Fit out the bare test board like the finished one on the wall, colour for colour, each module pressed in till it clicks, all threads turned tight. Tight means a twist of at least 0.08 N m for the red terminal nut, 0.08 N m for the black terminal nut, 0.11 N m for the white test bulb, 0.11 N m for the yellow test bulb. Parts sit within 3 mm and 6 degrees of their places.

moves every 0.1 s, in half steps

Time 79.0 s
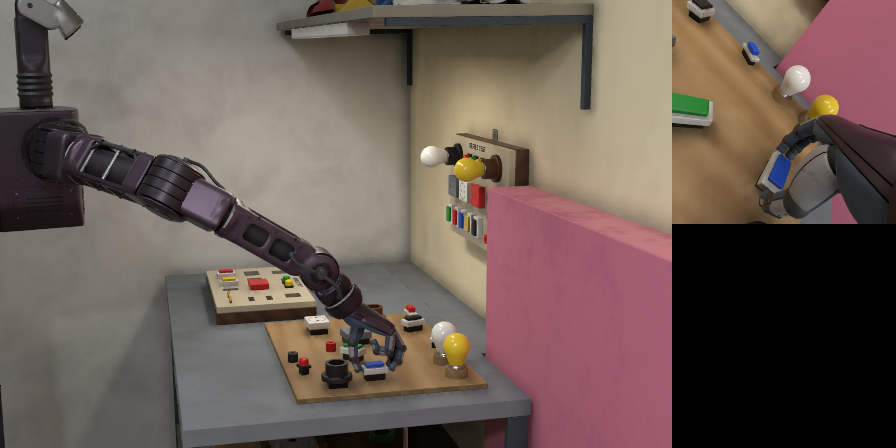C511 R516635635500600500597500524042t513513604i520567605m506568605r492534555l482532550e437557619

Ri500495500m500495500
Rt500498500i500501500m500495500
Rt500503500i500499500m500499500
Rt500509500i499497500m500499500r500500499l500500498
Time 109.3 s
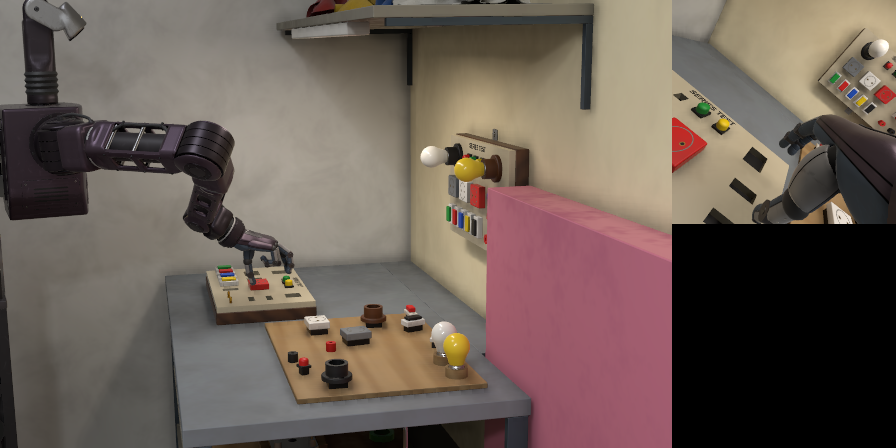C511 R467620739524596515593473524064t513501605i520578606m505577605r492533555l482533550e444547673

R541498402501516494500
R541500398501518494500
R539500398499518494500
R537500398499520496500
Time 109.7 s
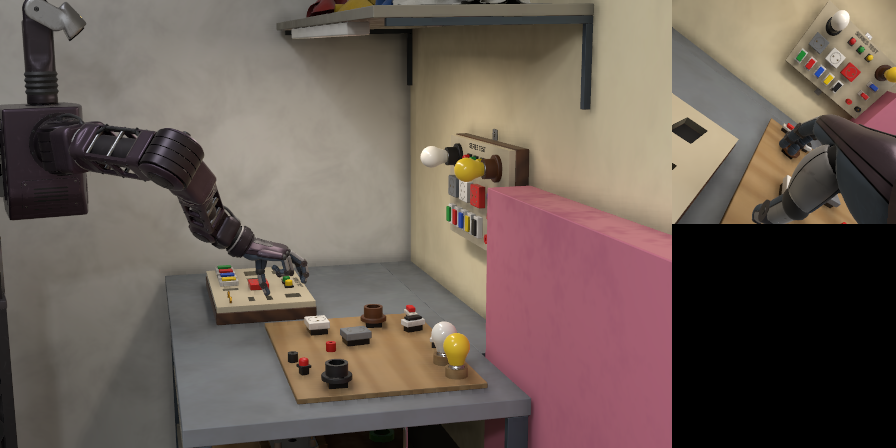C511 R475620717529595512594469512064t513501605i520578606m505577605r492533555l482533550e432548655

R535498400500522498500
R533498401500524498500
R531498399498526498500
R530500397498528498500
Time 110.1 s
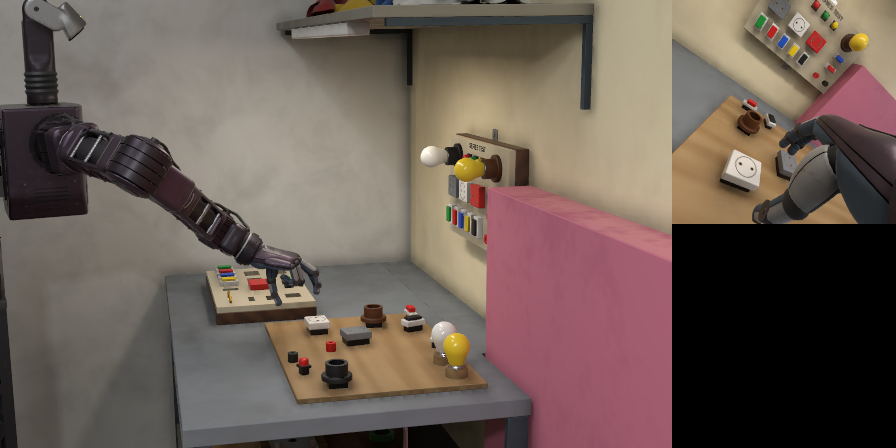C511 R482620696532595506595468495064t513501605i520578606m505577605r492533555l482533550e420550644

R528500397498530500500
R526498398498532500500
R524498398498532502500
R524498396498534502500
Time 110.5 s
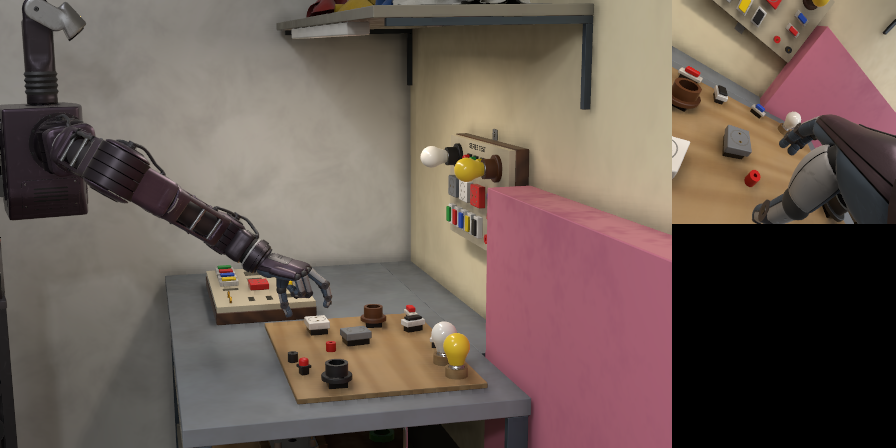C511 R488620674531595499592469475064t513501605i520578606m505577605r492533555l482533550e412551638

R522500396496536503500
R522500396496536503500
R522500396496534503500
R524498398496536501500
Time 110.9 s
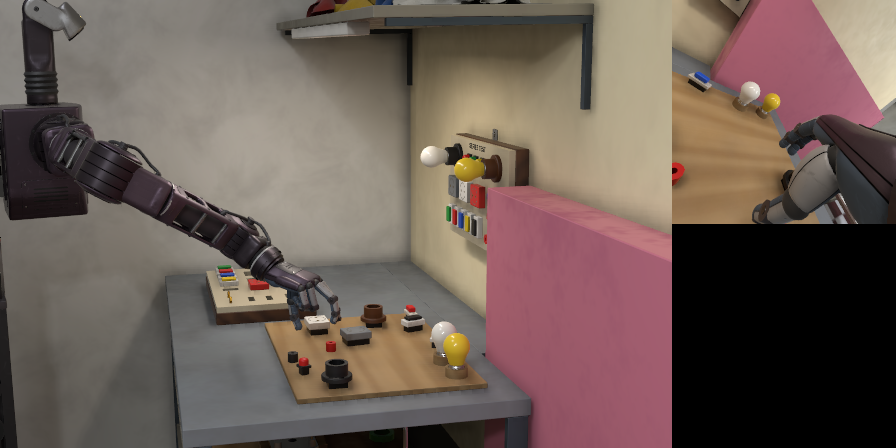C511 R493620651528595489583470453064t513501605i520578606m505577605r492533555l482533550e410551637

R525504402496540503500
R526510408497542505500
R523516430497540506500
R516516455497534506500
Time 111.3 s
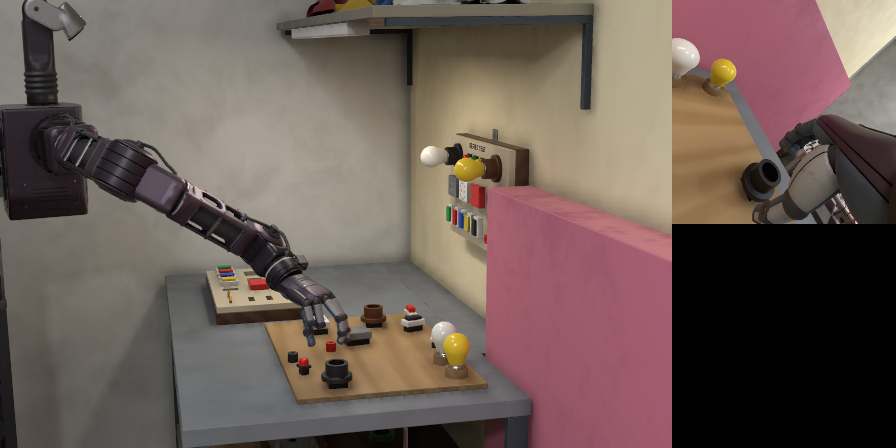C511 R497623633520596481568472432064t513501605i520578606m505577605r492533555l482533550e415551640

R508510483499520504500
hold
R498500502
hold
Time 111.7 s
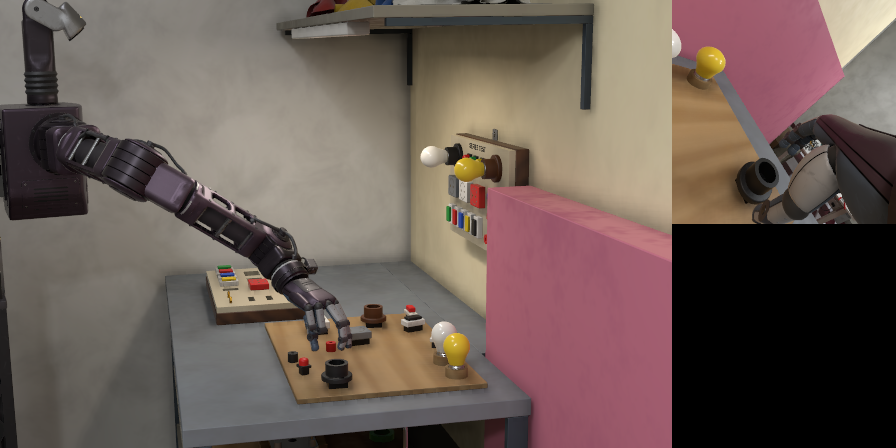C511 R498624632518596480564473428064t513501605i520578606m505577605r492533555l482533550e419551643

R500502500502500502500t500505500i500497499m500495500
R509514491516502514500
R516528482530502526500t500505500i500496500m500495500
R518532481530500526500t500505500i500494500m500495500
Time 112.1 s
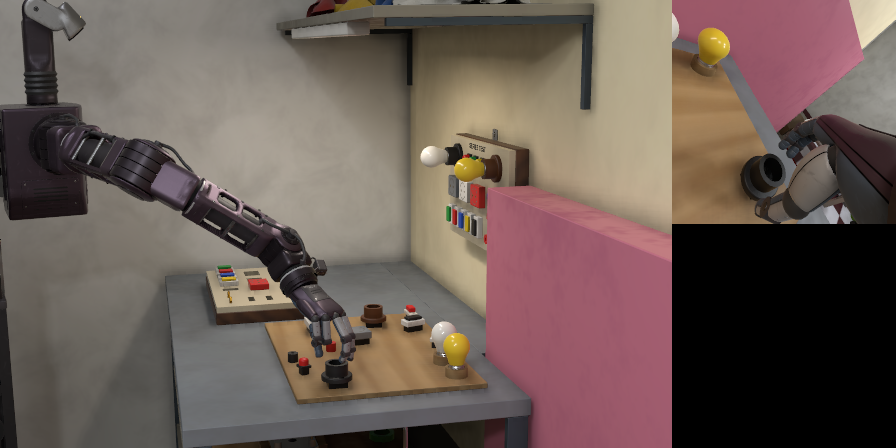C511 R500628629506600493565491425054t513506605i520574605m505572605r492533555l482533550e422552645

R513530488521498517500t500505500i500494500m500495500
R505524495511500509500t500504500i500495500m500495500
R500516500t500504500i500495500m500495500
Rt500504500i500495500m500495500
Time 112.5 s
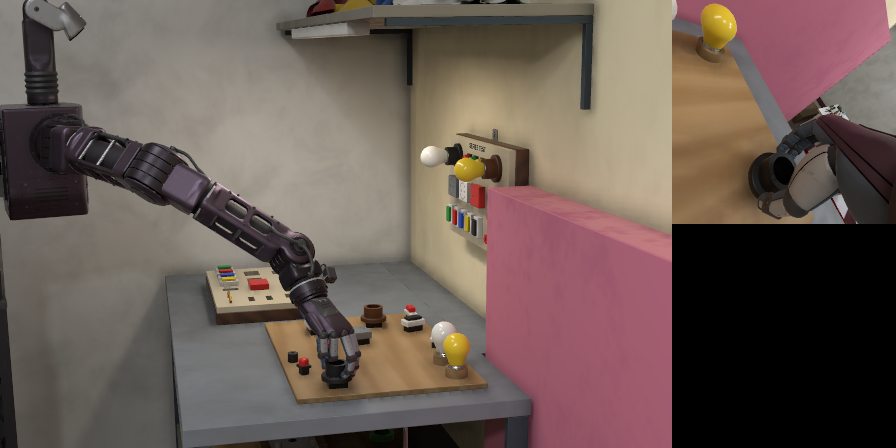C511 R501633628500600500566500425042t513511605i520566605m505566605r492533555l482533550e427554649

Rt500504500i500495500m500495500
Rt500504500i500495500m500498500
Rt500504500i500495500m500501500
Rt500499500i500495500
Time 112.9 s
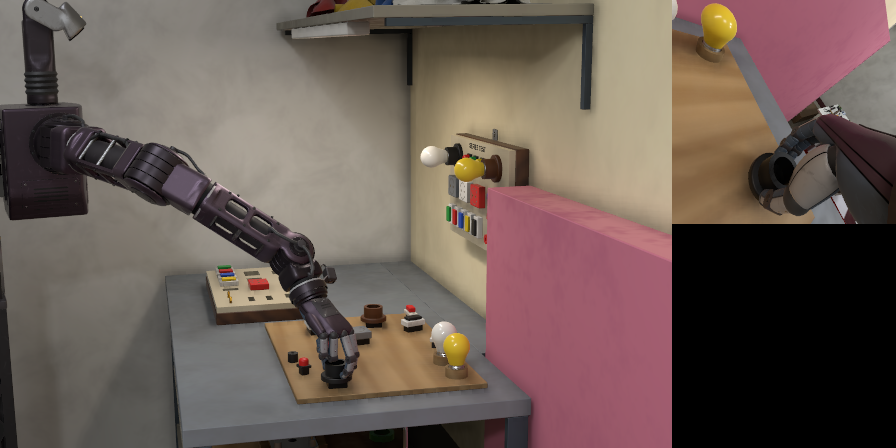C511 R501633628500600500566500425036t513514605i520561605m505564605r492533555l482533550e427554649

Ri500498500
Rt500505499m500497499
Rt500510499i499497499m500495499r500501498l500501498
Rr500500497l501500498
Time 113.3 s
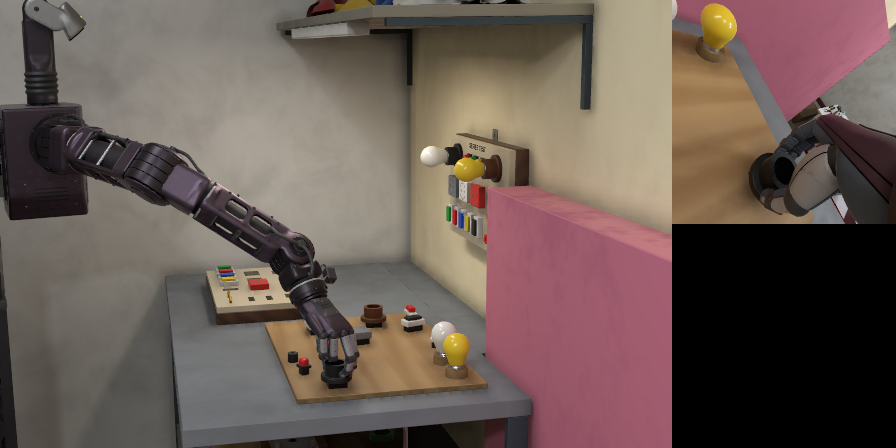C511 R501633628500600500566500425033t512515604i520561605m505561605r492534554l482533549e427554649

Rt501510499i499494499m500496500l501500498
Rt501510498i499493498m500495499r500500498l501500498
R497498505i500492499r500500498
Rt501511498r500500498l500500498
